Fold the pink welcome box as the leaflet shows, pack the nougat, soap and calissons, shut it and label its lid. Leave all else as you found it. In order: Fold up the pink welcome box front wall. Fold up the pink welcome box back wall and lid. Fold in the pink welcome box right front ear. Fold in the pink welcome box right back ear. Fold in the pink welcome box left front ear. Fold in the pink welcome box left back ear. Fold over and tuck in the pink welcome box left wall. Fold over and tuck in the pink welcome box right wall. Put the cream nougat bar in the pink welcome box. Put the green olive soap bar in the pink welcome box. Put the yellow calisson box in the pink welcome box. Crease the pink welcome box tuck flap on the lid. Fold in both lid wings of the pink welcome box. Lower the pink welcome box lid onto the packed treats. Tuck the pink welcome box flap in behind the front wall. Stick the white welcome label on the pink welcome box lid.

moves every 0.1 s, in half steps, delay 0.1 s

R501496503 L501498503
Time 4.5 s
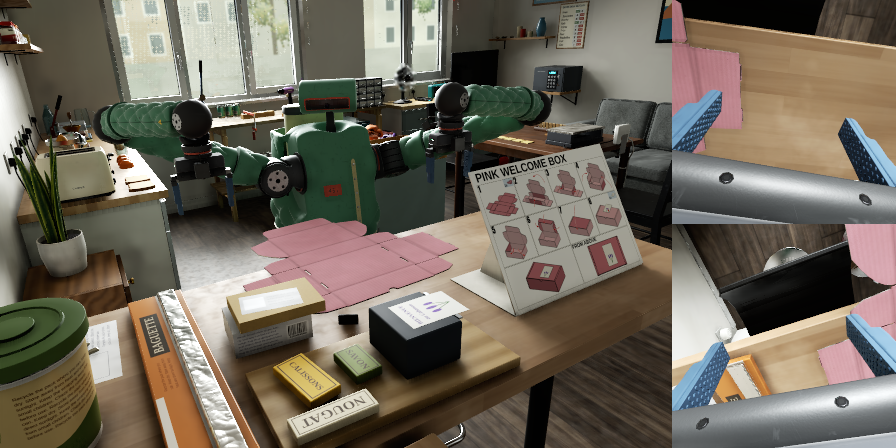C521 R417591525500600500592500539110e329548615 L576594574500600500592500539110e664559662

R501494503 L501496503
R500490504e507488492 L501490503e497496492
R500484504e506480491 L501484503e499488493
R500476504e506472490 L500476504e499482491
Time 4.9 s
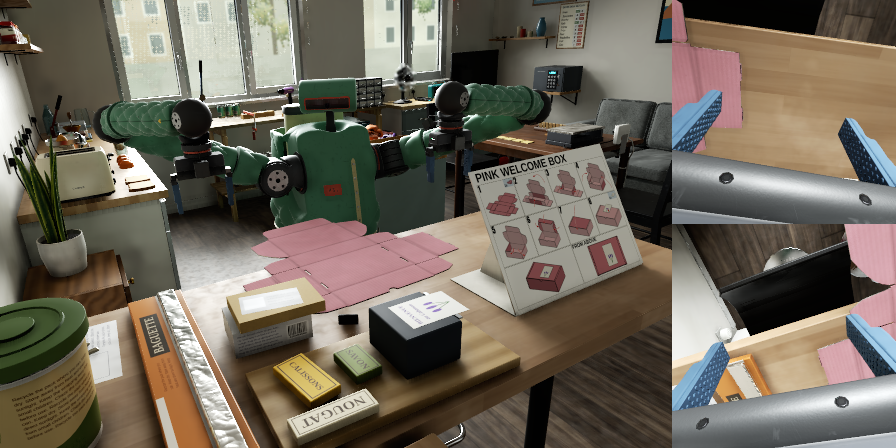C521 R417590525500600500592500539110e329548615 L576593573500600500592500539110e664559662

R501468503e508466490 L500470504e499478491
R501462503e508462490 L501466503e497470492
R501458503e508456490 L501458503e497464492
R501452503e507450492 L501450503e497460492
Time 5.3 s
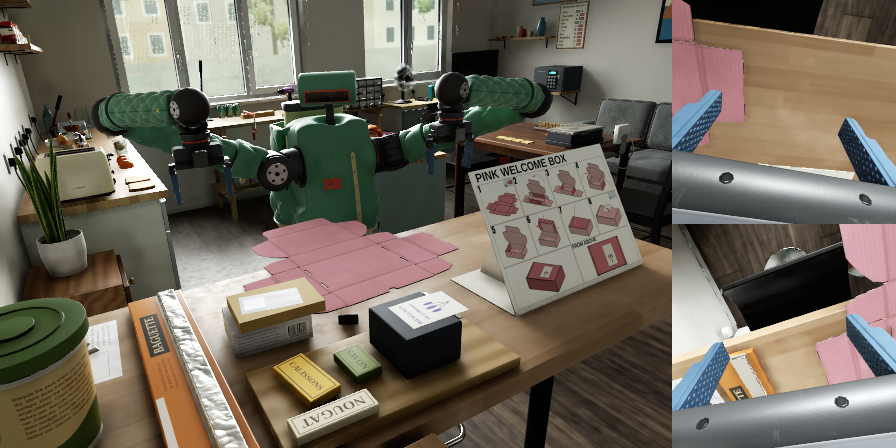C521 R417582525500600500592500539110e329540615 L576585574500600500592500539110e664550662

R500446504e509448493 L501448503e497460492
R500450504e509452493 L501452503e497464492
R503454503e508454490 L501456503e497466490
R501460503e506456490 L501460503e499466491
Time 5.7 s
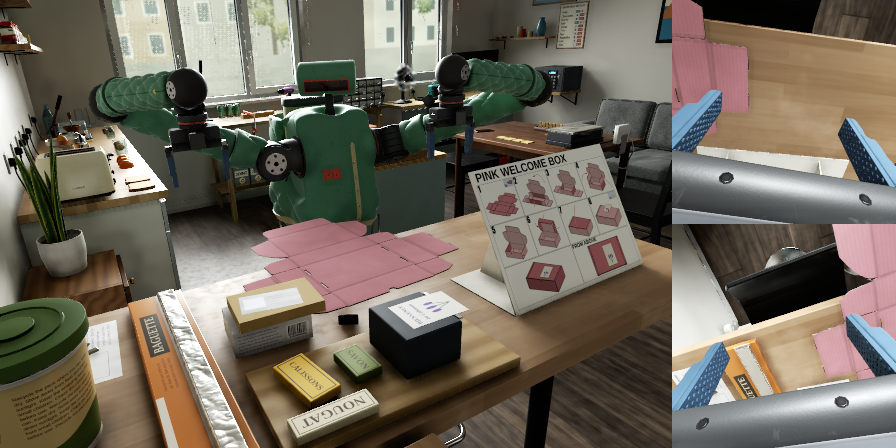C521 R417573525500600500592500539110e329532616 L576576574500600500592500539110e663543662

R501456503e508452490 L501456503e499462493
R500458504e508454490 L502460505e499464493
R500456504e508454490 L502458505e499464493
R500454504e508454490 L501456503e497462490
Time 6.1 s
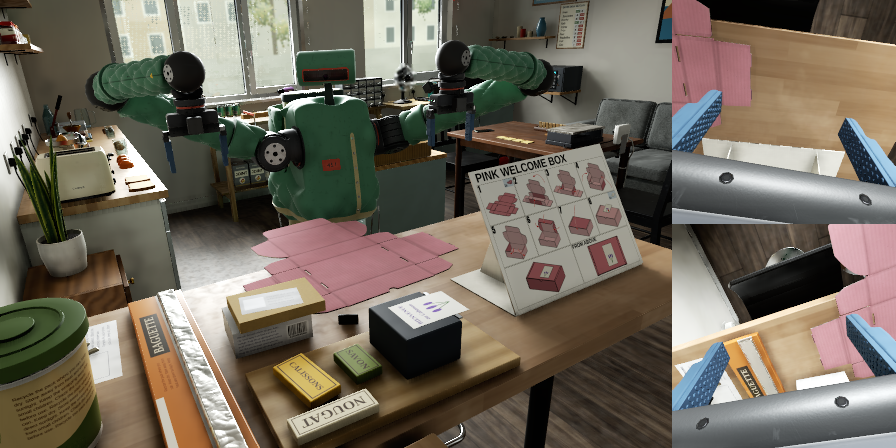C521 R417564525500600500592500539110e329523616 L576567574500600500592500539110e664535662

R501456503e508454490 L501456503e497462490
R501458503e508454490 L501460503e497464490
R500458504e508454490 L501460503e497466490
R502456505e508452490 L501456503e497462490
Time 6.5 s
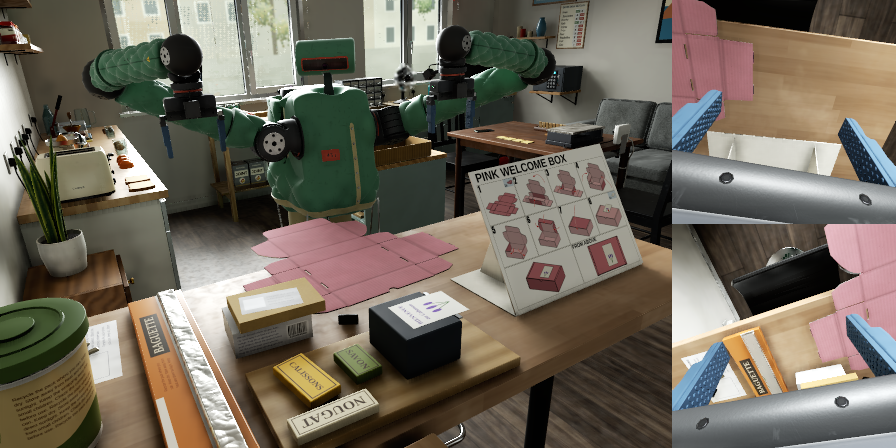C521 R417555525500600500592500539110e329515616 L576558573500600500592500539110e664526662

R502454505e508452490 L500454504e497460492
R500458504e508456490 L500460504e497466492
R501460503e508456490 L501462503e497468490
R501458503e509454489 L501460503e497466490
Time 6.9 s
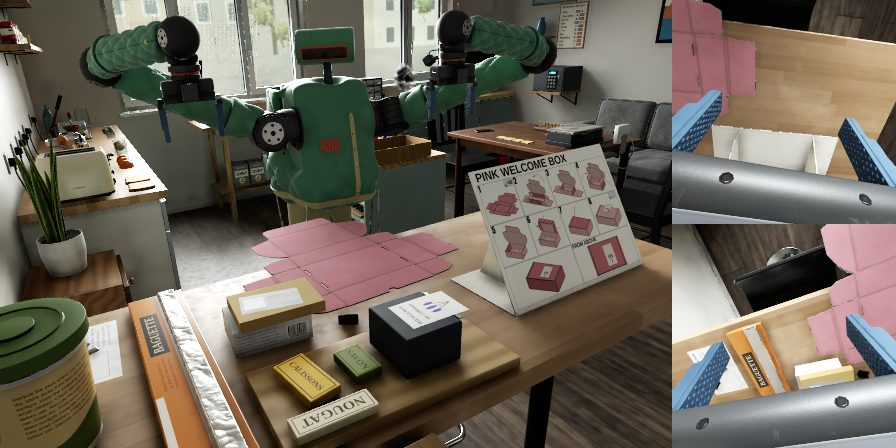C521 R417547525500600500592500539110e329506616 L576549574500600500592500539110e663517662

R501458503e508454490 L503458503e497464490
R500458504e508456490 L503460503e497464490
R500458504e508456490 L500460504e497464490
R500458504e508454490 L500458504e497464490
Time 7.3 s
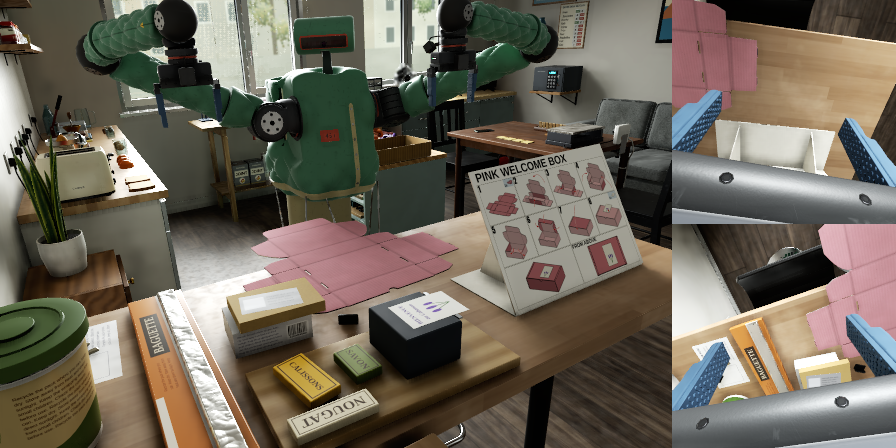C521 R417538525500600500592500539110e329497616 L576541573500600500592500539110e664508662

R500456504e508452490 L501454503e497464490
R503456503e509452489 L501456503e497464490
R503458503e509454489 L500460504e497464490
R500456504e508454490 L503460503e497464490
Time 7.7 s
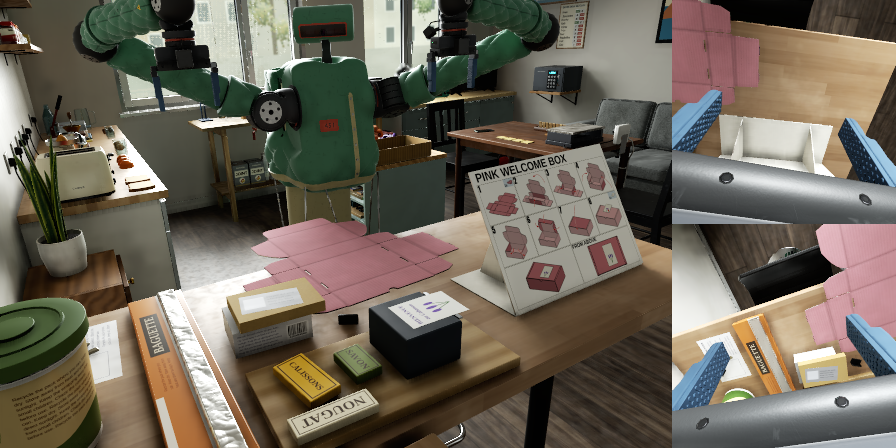C521 R417528525500600500592500539110e329486616 L576531574500600500592500539110e664497662

R500454504e508452490 L503456503e497464490
R500454504e510450491 L500456504e497462490
R500456504e511450489 L500456504e497462490
R500458504e509454489 L500458504e497464490
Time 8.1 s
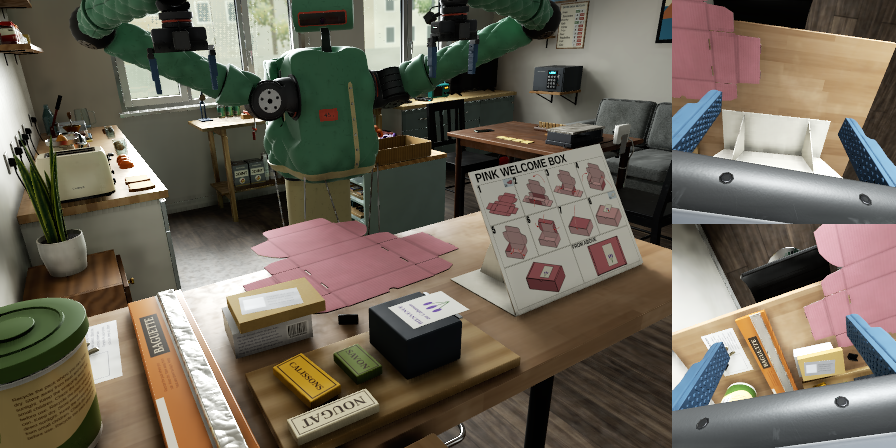C521 R417520525500600500592500539110e329479616 L576523573500600500592500539110e664490662

R503456503e509452489 L501456503e497462490
R503456503e511452489 L501458503e497464490
R500456504e508452490 L503458503e497464490
R500458504e508454490 L502460505e497464490
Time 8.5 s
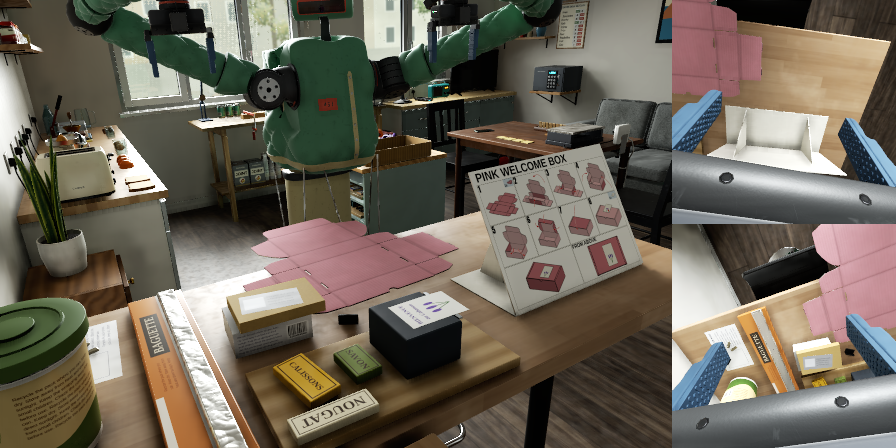C521 R417511525500600500592500539110e329470616 L576514573500600500592500539110e663481662

R500458504e509452489 L500458504e497464490
R500454504e509450489 L500456504e496462490
R502456505e509452489 L501458503e497462490
R502462505e509454489 L503462503e497464490
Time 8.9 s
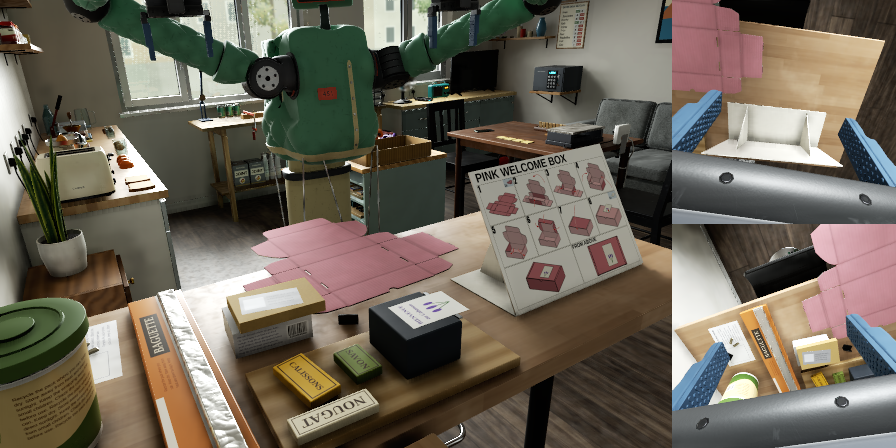C521 R417502525500600500592500539110e329462616 L576505573500600500592500539110e664473662

R500470504e507458488 L503470503e498470488
R501474503e507466488 L500476504e498478488
R501482503e509476489 L500484504e497488490
R500490504 L501490503
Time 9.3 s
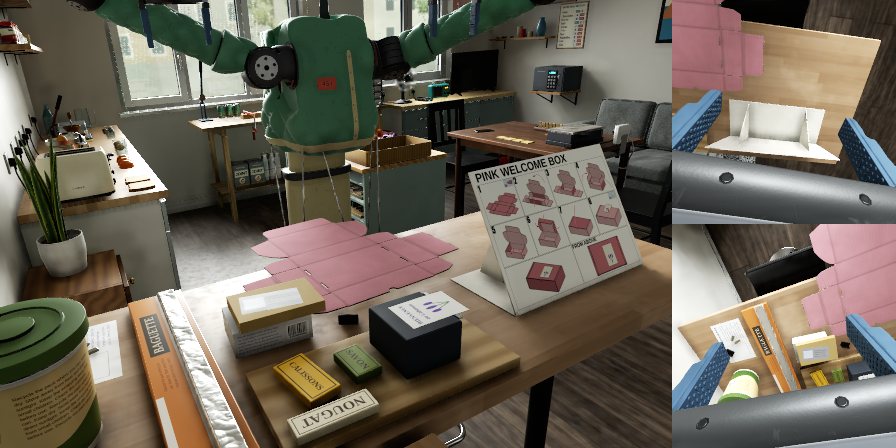C521 R417497525500600500592500539110e329455616 L576499574500600500592500539110e664465662

hold
hold
L502496505
R502494505
hold
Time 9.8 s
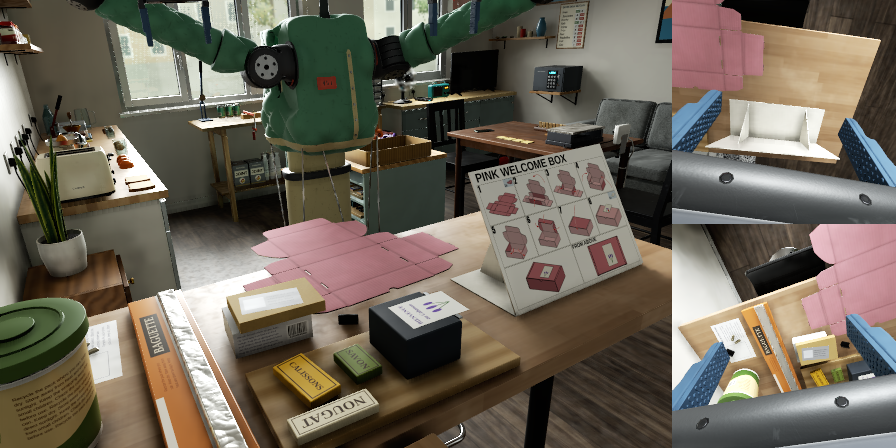C521 R417496525500600500592500539110e329454616 L576499573500600500592500539110e664464662

R500504506498500499500 L503498497497492501500
R495520507494500498500 L509500484497478501500
R487546512491498496500 L514506465497454501500
R478572517487496495495 L520510445495432502500e485490479
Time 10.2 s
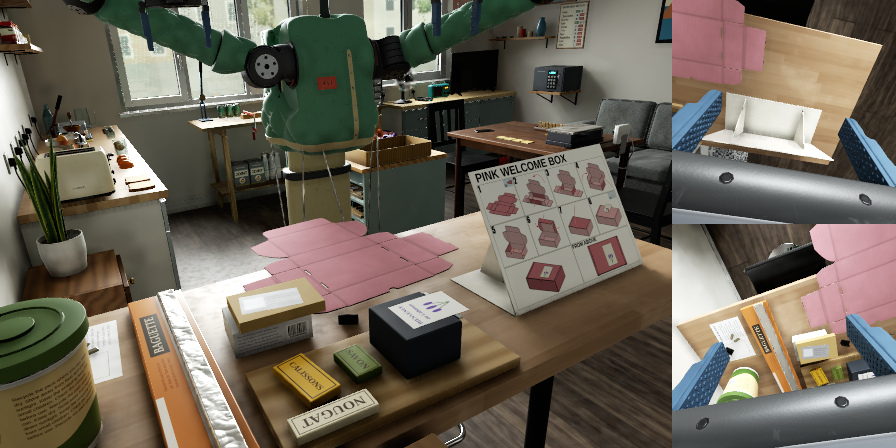C521 R416500525501600497592500539110e327457616 L577499570500600499587501550110e664464662

R478574517487496495500 L519508447493434501500
R483558517489498496500 L516504461494450500500
R490542515491498496500e480564503 L514502476496464500500
R494540515493498497500e488522514 L516502481496468500500
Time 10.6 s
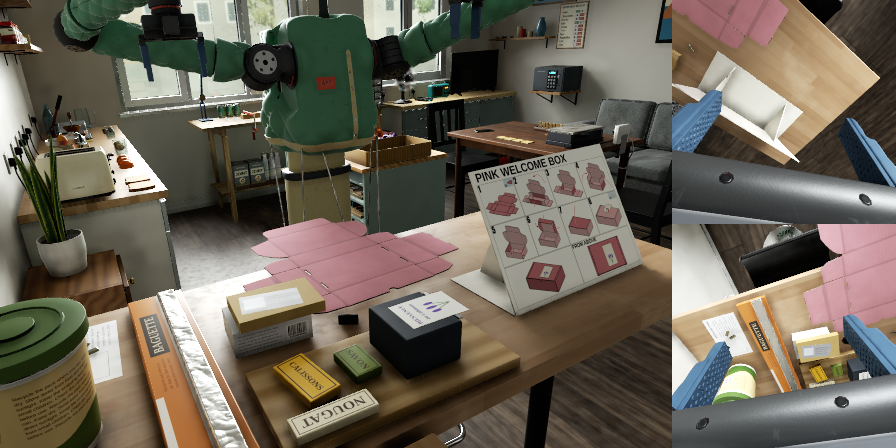C521 R412515528506599489591499541105e317480618 L580502559500600495557504582110e662462659

R493542517493498497500e492486531 L517502479496468500500
R489544517491498496494e495460543 L514502476495466502500
R482566519487496495500e497452555 L515504463495452502500
R475588520483496493500e495462561 L518508449495436502500
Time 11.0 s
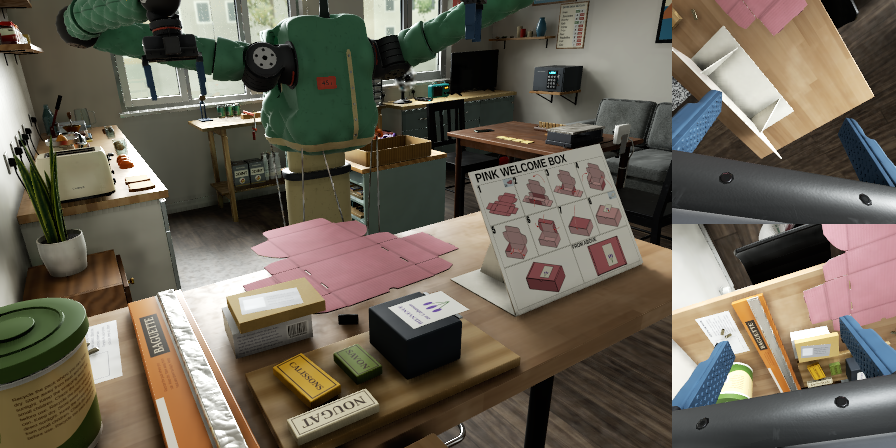C521 R410526530509598482590499543099e314478627 L584503554501600492533507594110e661461658

R470606520481496493493 L522512435493424501500
R471614518480494490500 L525512428491416501500e468486457
R486604507482496491494 L527512427492412503500e466486456
R511586494487500495500 L531512424489408506500e468492457
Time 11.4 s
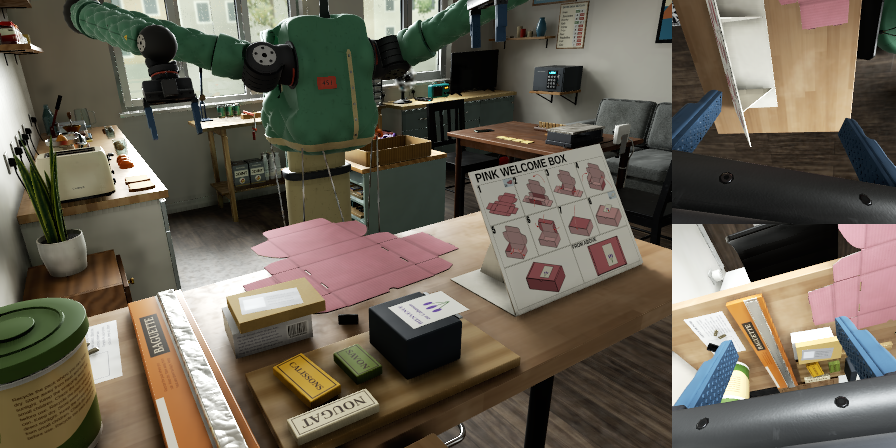C521 R403550534516594470589499546086e313470642 L588506539505599489475511596110e656458652

R541558473494502498494 L532514427488412508500e470498458
R560526453501504498500 L531514433487424510500e472500458
R569510446504506500500 L527512438487430510500
R565502451504506501500 L520508450488440508500
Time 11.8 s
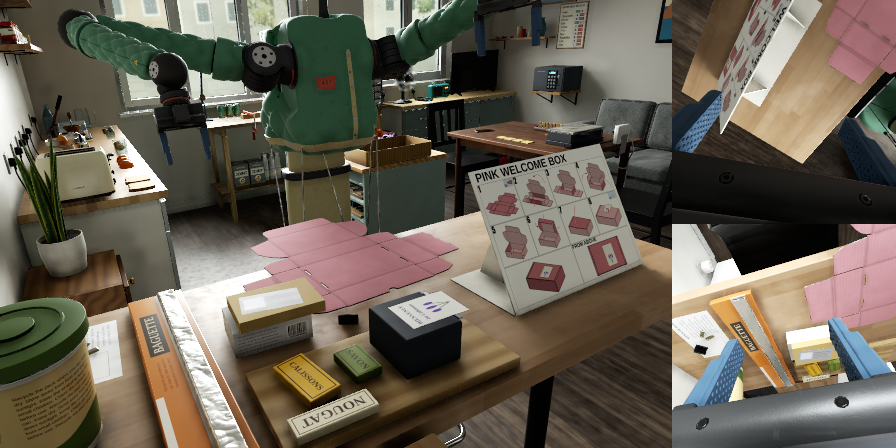C521 R413562526518593467590499544080e312480631 L595509522506599485422514561110e650457645

R555496460504504501500 L515504463491452505500
R551494464504504501500 L515500469491456505500
R550496466504504501500 L515502469491456505500
R555496460504506500500e550664402 L517504464491454507500
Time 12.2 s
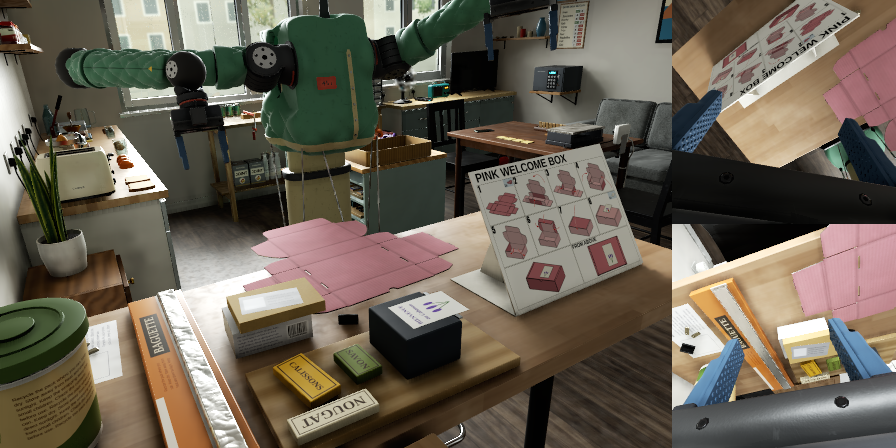C521 R425562516516594470591498541080e314506612 L598511513508598482405513527110e647457640

R557496454506506500500e564642401 L517506457493454508500
R561496451506504502500 L518508455493452508500
R565498451506504502500 L518508455491450507500e463504457
R574498444506506502500 L521508454491444507500
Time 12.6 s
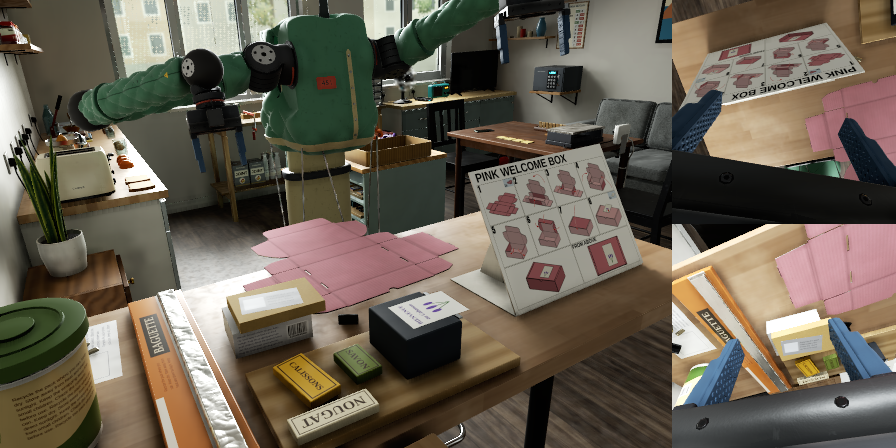C521 R440562504514596474593496537080e331540588 L603514501510597479401507485110e641457633

R578494441506506502500 L519504458491446507500
R574494446506506502500 L512500477494466504500
R558494457504506501500 L503498497497488501500
R532494480
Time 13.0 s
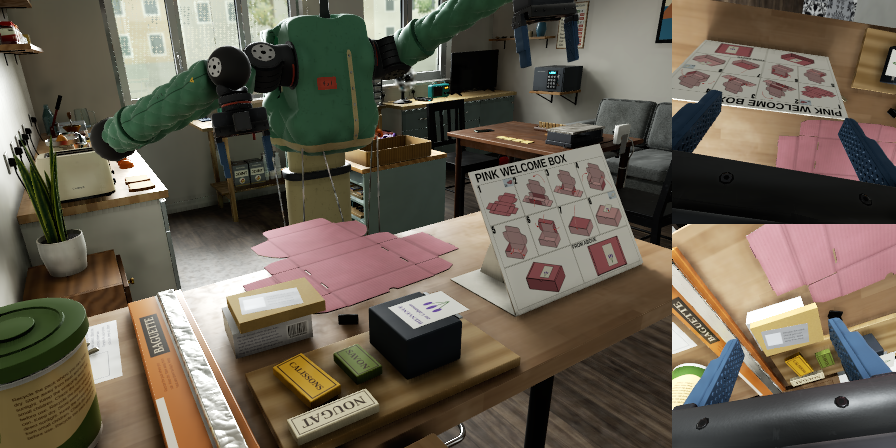C521 R454562492512597478594496533080e347551573 L605515494512597479409503460110e637457629

R509494499
R499494504500500500500
R499496504
hold
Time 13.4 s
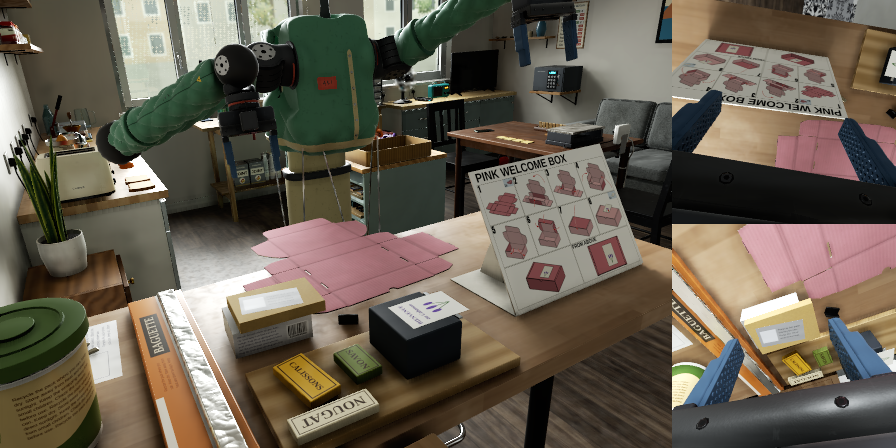C521 R456562491511597479594496533080e352553569 L605514495513597478409503459110e638456630

L504502500
hold
L505498504
R502494505 L506494507
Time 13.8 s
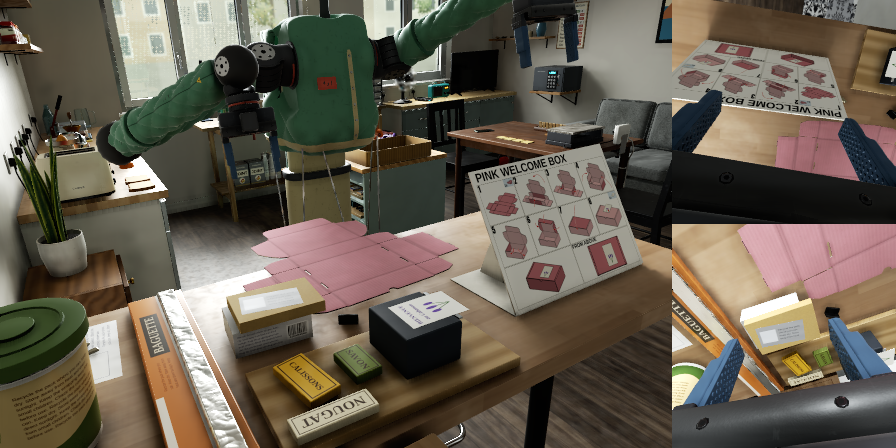C521 R457562490511597479594496533080e353553569 L605515494513597478409503459110e638457629

L503494508
R500494504
hold
hold
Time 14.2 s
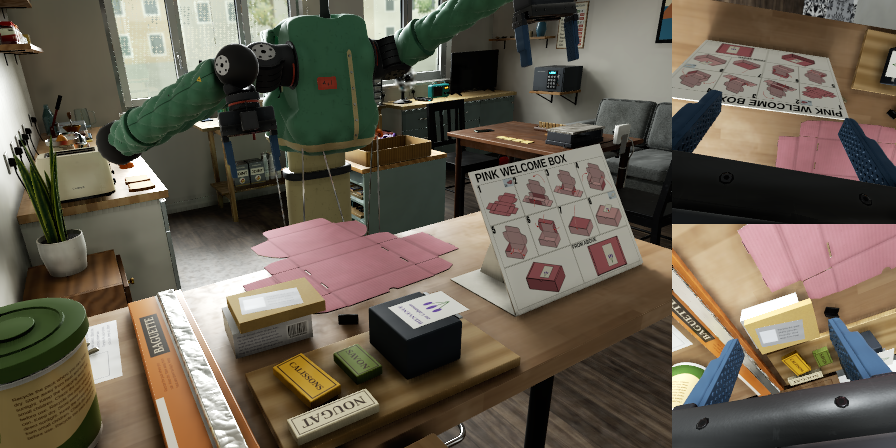C521 R457562491511597479594496532080e353553569 L605515495513597478409503460110e638457630

R515510500502512501500 L481504514498500499500
R532524496504526500500 L456512528496500499500
R556546488509542499500 L423520542494498498500
R572562482513558501496e587538451 L396526555493496497500
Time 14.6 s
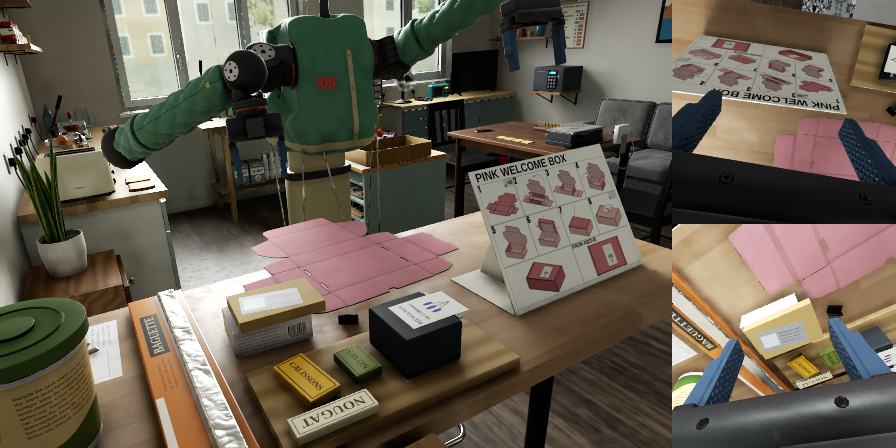C521 R461566489509598480598495519080e357556567 L599517498514596476409503459110e638456631

R584576480514568502500e592518444 L378534563491496496500
R584574480514570503492e593512447 L377544560491496496500
R586576479513570501500e596510448 L380560553491498496500
R587576477513570501496e604524456 L388578541491498496500
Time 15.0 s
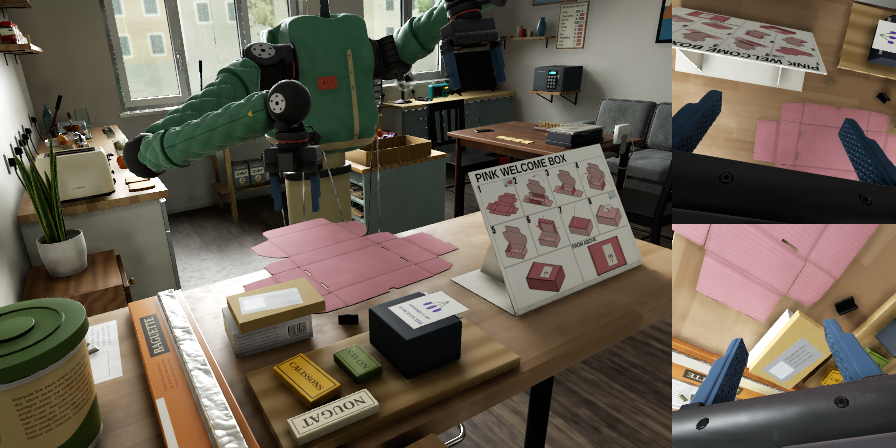C521 R479583484499599490595498468072e374561557 L572526510518594470410503456110e634450631

R586576479514570502500e608530462 L395594531490496498500
R590580480514570502496e607524465 L394602526490496498500e433526430
R578578484511560500500e594526475 L400604524491498496500e427530425
R562576490507546499496 L398600524491498496500e423538424
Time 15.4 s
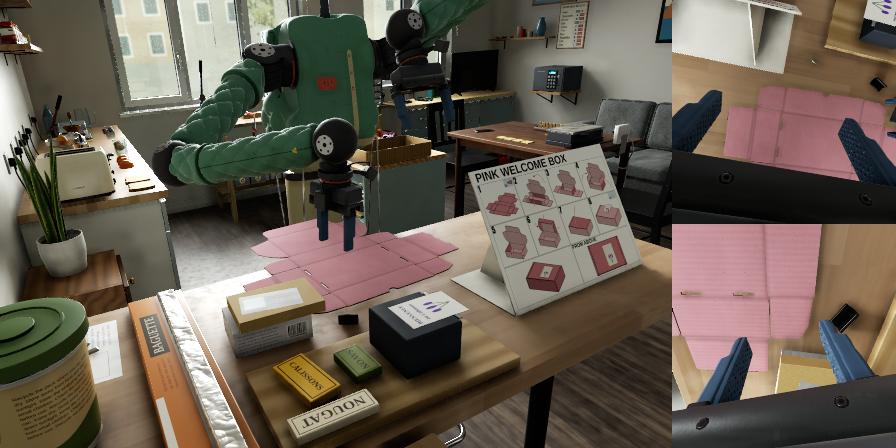C521 R498601479495600502566505425064e395565549 L548548516521591464411502454110e623450621

R544580503504530500500 L394602526491496496500e416548419
R530580510 L394602526491496496500e409554420
R521568513498502499500 L400600524491498496500e408562424
R515552510 L400600522491498496500e404570427
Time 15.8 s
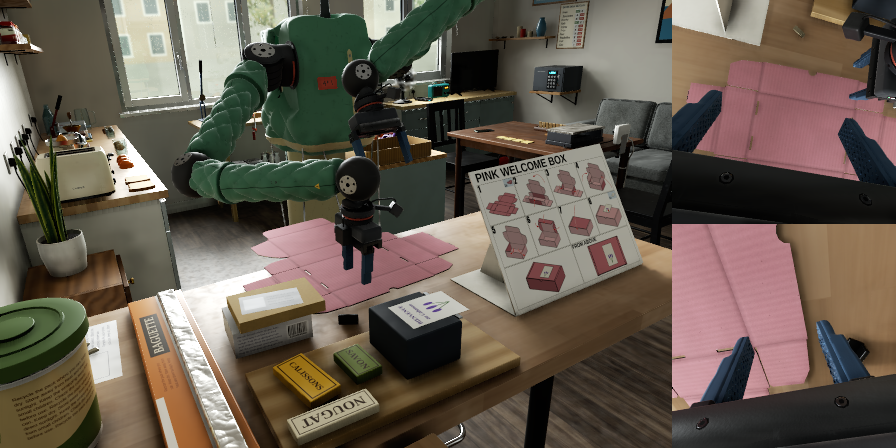C521 R507619479496600507551508415060e405573549 L525571520525587458413502451110e605457605

R510528508 L400602522490496498500e398574431
L406602520490496498500
L420598515493498497500
L438594505494500498500
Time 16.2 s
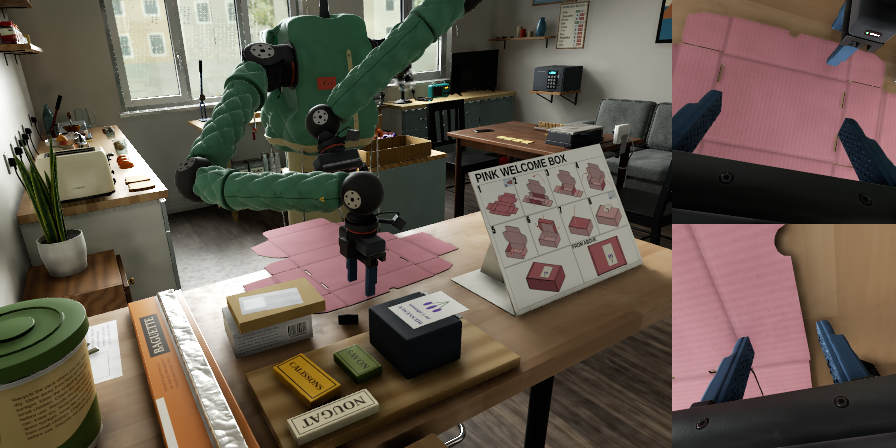C521 R508625480496600506551507414060e407576550 L503595524529584453414501449110e584470591

L466586493496500499500e476618464
L484582485e496622473
L497578481e507620481
L499568482e505608487
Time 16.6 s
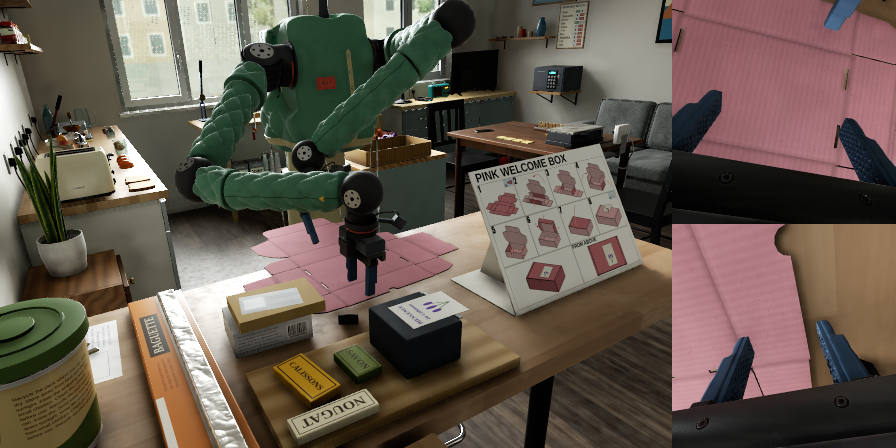C521 R508625480496600506551507414060e407576550 L496614521530582452414501449110e576491583

L500546489e497572492
L497522497497500501500e493542495
L497504501e493520497
Le494514498
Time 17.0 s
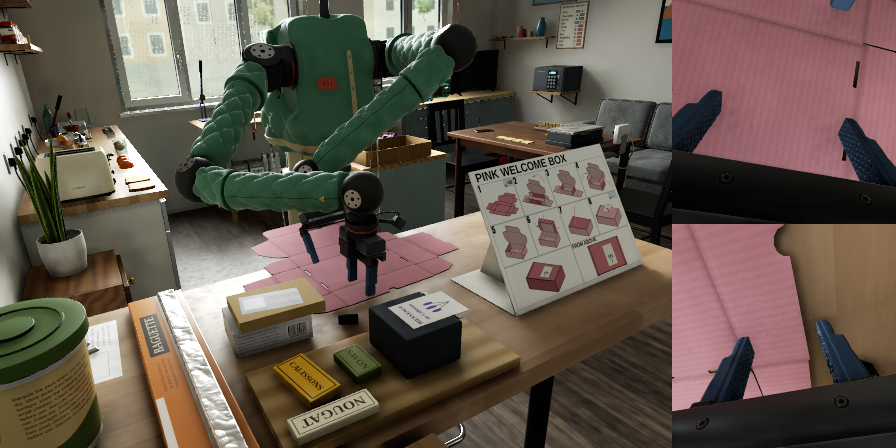C521 R508625480496600506551507414060e407576550 L495624518530582451414500448110e576505582

hold
hold
hold
hold
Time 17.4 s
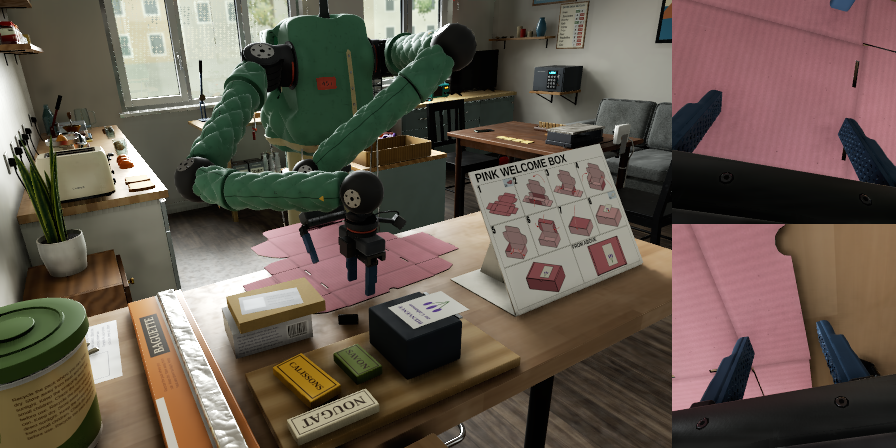C521 R508625480496600506551507414060e407576550 L496624518530582451414500449110e576505582

L499494504
hold
hold
R501496503
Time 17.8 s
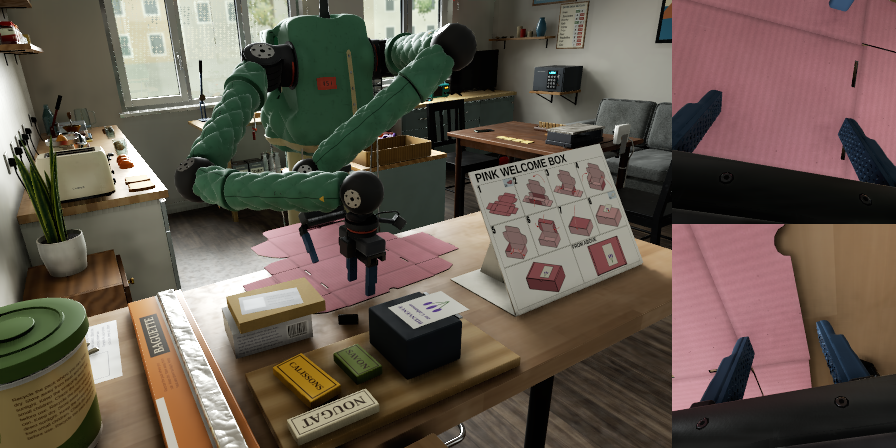C521 R508625480496600506551507414060e407576550 L495623518530582451414500449110e576505582

L501496503
hold
R501500503 L501500503
R500506504 L500512504
R500514504 L500522504
R501520503 L501528503e499548497
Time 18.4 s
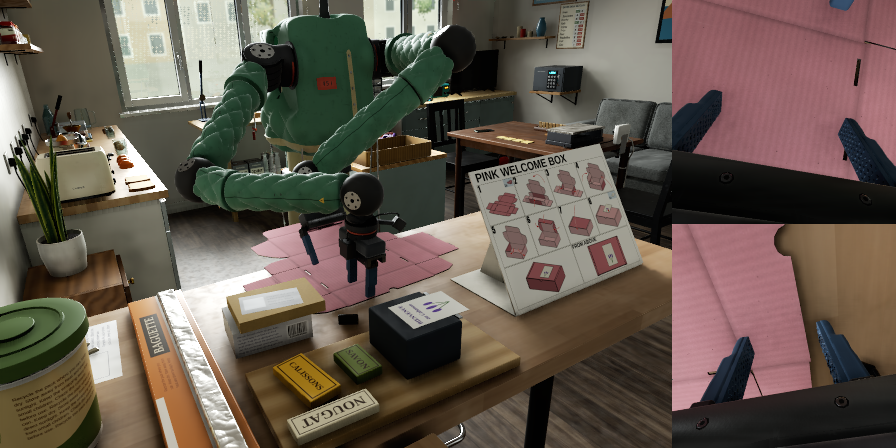C521 R508627480496600506551507414060e407576551 L495626519530582451414500449110e576506582

R501520503 L501528503e505562498
R501514503 L503524503e506560500
R500508504 L502524505e502550501
R501502503 L503530503e496544499
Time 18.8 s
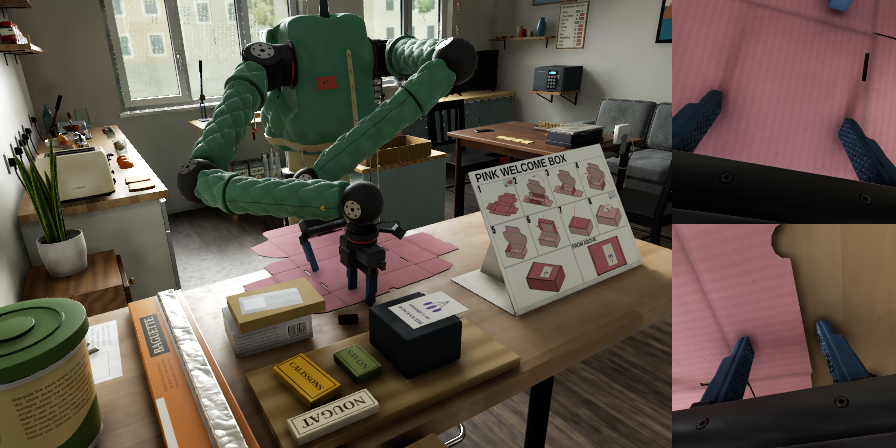C521 R508631480496600506551507414060e408578551 L495629518530582450414500449110e578514582

Re517506496 L503534503
hold
hold
hold
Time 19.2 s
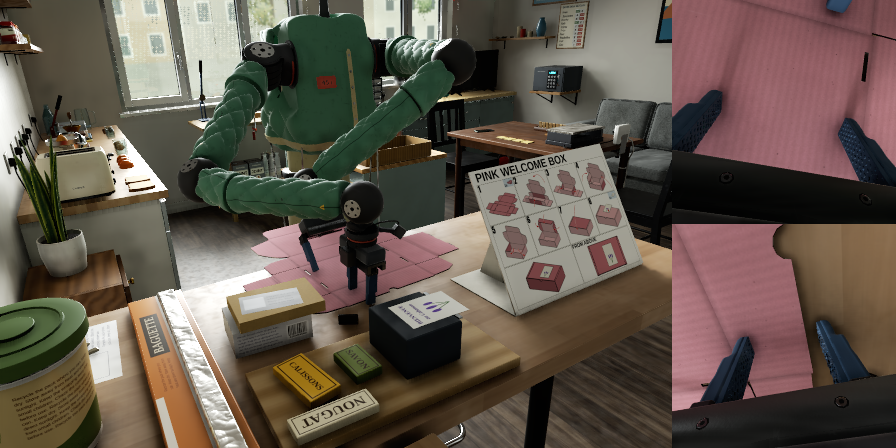C521 R508631480496600505551507414060e408578551 L495629518530581449414500449110e577515582

hold
R499500504502500501500
R494498509
R490498513
R488498519 L506534502
